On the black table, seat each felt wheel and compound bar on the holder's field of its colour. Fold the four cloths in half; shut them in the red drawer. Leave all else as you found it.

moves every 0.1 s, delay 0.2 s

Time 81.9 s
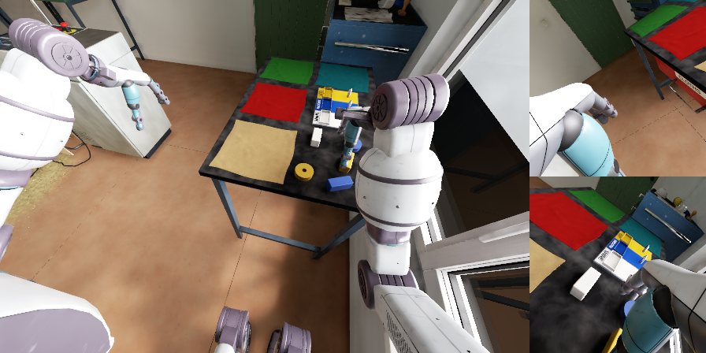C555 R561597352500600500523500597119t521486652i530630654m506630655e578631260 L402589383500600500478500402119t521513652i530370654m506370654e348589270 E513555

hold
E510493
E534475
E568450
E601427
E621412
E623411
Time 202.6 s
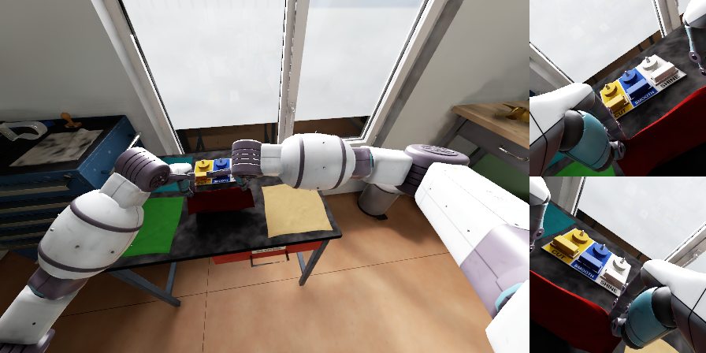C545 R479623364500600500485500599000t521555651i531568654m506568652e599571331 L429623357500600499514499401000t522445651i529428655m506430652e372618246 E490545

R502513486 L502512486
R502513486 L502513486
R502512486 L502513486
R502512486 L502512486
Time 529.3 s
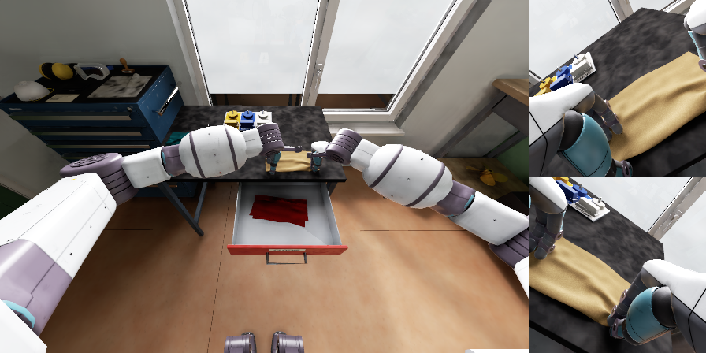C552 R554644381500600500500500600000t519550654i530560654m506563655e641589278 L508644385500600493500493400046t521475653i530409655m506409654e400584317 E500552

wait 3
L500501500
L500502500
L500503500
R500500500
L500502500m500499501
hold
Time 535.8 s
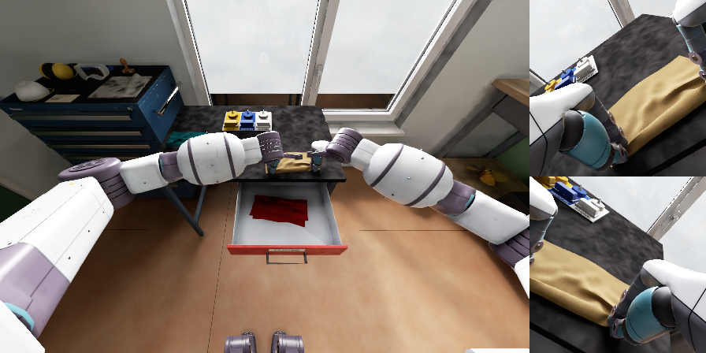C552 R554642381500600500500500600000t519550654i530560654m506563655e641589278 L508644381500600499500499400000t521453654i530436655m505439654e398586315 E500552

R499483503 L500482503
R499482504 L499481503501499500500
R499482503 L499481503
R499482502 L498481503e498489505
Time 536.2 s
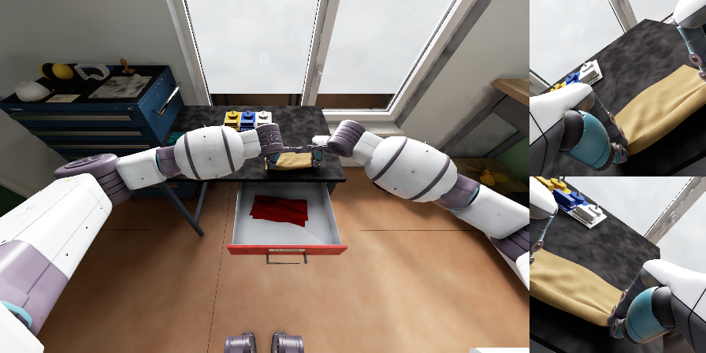C552 R553636383500600500500500600000t519550654i530560654m506563655e641586280 L507637383500600500500500400000t521453654i530436655m505439654e398583316 E500552

R498482502 L498482502
R498482501 L497481501
R497482501 L498481500
R497481500 L498481500
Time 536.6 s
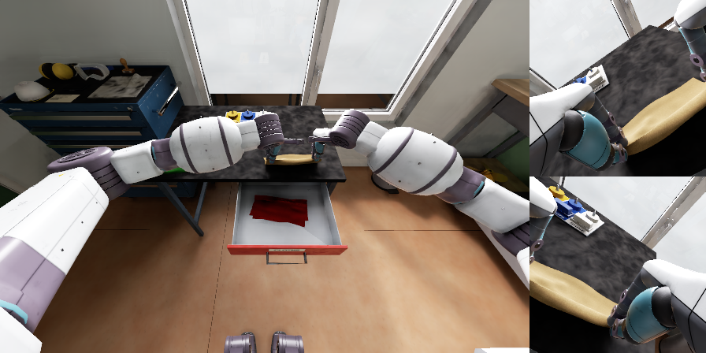C552 R553629384500600500500500600000t519550654i530560654m506563655e641584282 L507629384500600501501501400000t521453654i530436655m505439654e397579317 E500552

R497482499e500491506 L497481500
R497482499 L497481500
R497482500 L497481499
R497483500 L497483499e497489503
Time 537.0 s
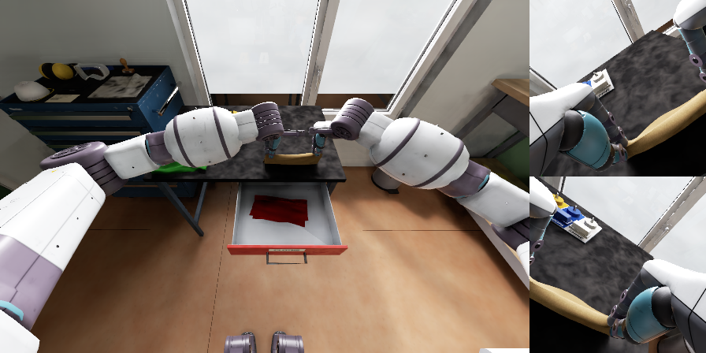C552 R551621384500600500500500600000t519550654i530560654m506563655e641581284 L505622384500600501501501400000t521453654i530436655m505439654e396576318 E500552

R498485500 L497484500
R498487500 L498487500
R498492500 L498492500
R499496500 L499495500
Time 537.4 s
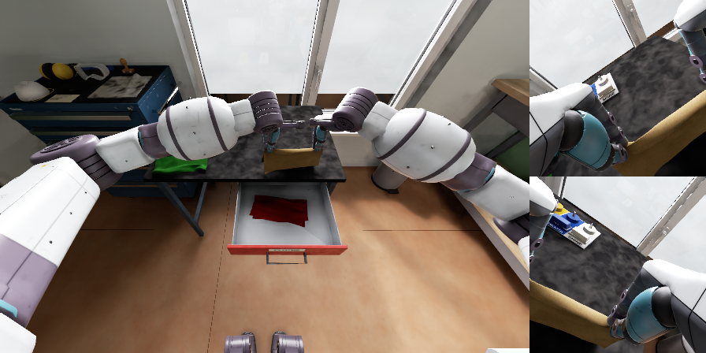C552 R550614384500600500500500600000t519550654i530560654m506563655e641579286 L504614384500600501501501400000t521453654i530436655m505439654e394572319 E500552

R499498500
R500499500 L500499500
hold
hold
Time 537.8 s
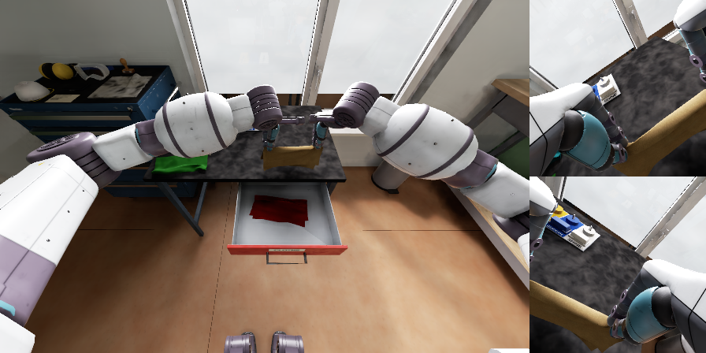C552 R550612384500600500500500600000t519550654i530560654m506563655e640578287 L504612383500600501501501400000t521453654i530436655m505439654e394571319 E500552

hold
hold
hold
hold
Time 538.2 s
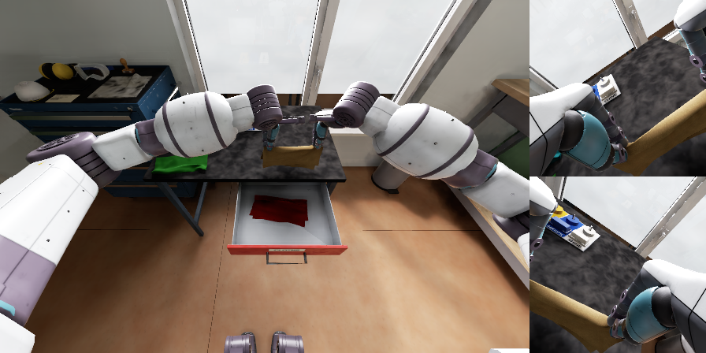C552 R550612384500600500500500600000t519550654i530560654m506563655e640578287 L504612383500600500501500400000t521453654i530436655m505439654e394571319 E500552

hold
hold
hold
hold
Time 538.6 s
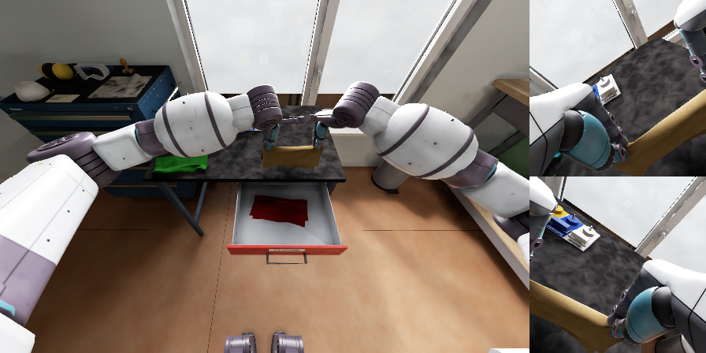C552 R550612384500600500500500600000t519550654i530560654m506563655e640578287 L504612383500600500501500400000t521453654i530436655m505439654e394571319 E500552

hold
hold
hold
hold
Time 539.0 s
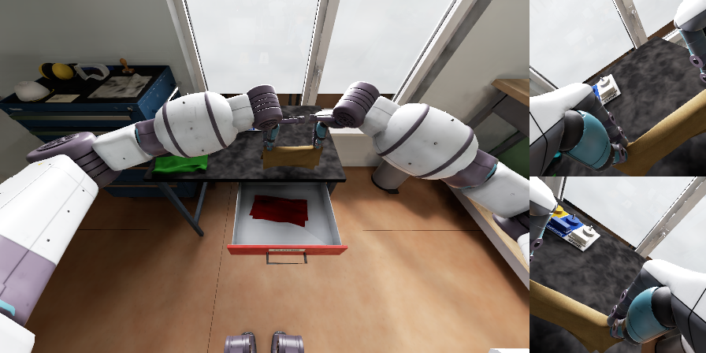C552 R550612384500600500500500600000t519550654i530560654m506563655e640578287 L504612383500600500501500400000t521453654i530436655m505439654e394571319 E500552

hold
hold
R499501500 L499502500
R498503499501500500500 L499503500501500500500
R497506499502500500500 L497506499502500500500
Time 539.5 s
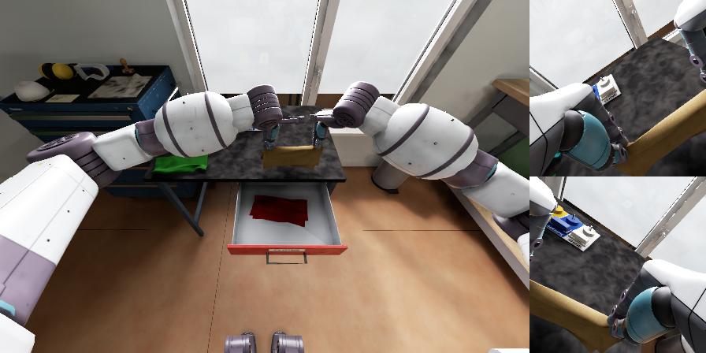C552 R550612384500600500500500600000t519550654i530560654m506563655e640578287 L504612383500600500501500400000t521453654i530436655m505439654e394571319 E500552

R496508498503500500500 L496508497503500500500
R494510495503500500500 L494511494503500500500
R493512491503500500500 L494512491503500500500
R494512487503500500500 L494511488502500500500
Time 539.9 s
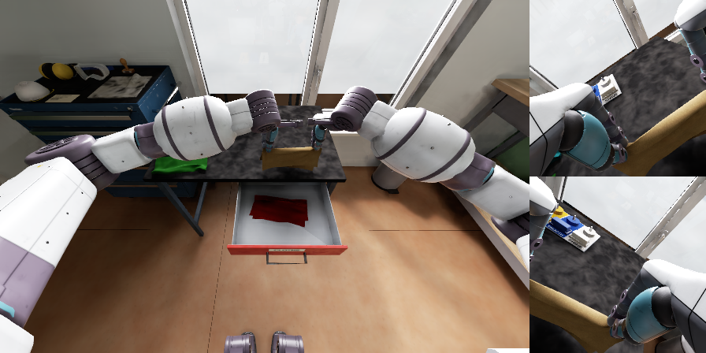C552 R549614383500600502500498600000t519550654i530560654m506563655e640580286 L503614383500600503501503400000t521453654i530436655m505439654e393572318 E500552

R495510484 L494510485502500500500e491504493
R496508484501500500500 L495509483e491503493
R496509484 L496509483e493504494
R496510485 L496510484
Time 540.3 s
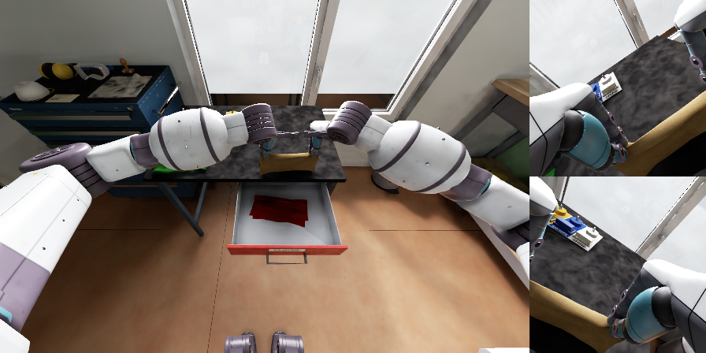C552 R546618379500600506500494600000t519550654i530560654m506563655e641583283 L500618379500600506501506400000t521453654i530436655m505439654e389575315 E500552

R496511484500500500500e504502493 L497511485
R497512485 L498511486
R498512486 L498512485
R498513486 L498514485
